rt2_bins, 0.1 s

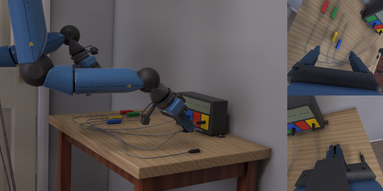R 581 -360 58, 72 -3 -69, -3 -100 0, 10. L 451 34 123, 41 -22 -88, 20 -92 33, 94. Base. Camera -309 -1465 384, 54 83 -16, 84 -54 5

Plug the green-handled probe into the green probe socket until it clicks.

0 132 146 131 128 128 128 255 128 128 128 128 128 128 0 128 128 128
